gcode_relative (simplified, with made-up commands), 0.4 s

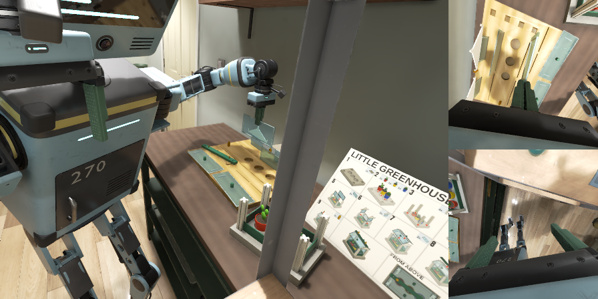R 367 -228 467, 0 0 -100, 0 -100 0, 110. L 321 551 268, 0 0 -100, -39 -92 0, 2. Base. Camera 657 -350 600, -43 79 -44, 86 50 7

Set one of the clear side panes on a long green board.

T2 G91 G1 X45.8 Y-80.5 Z-1.6 A0.1 B-0.3 C1.9 S0.0
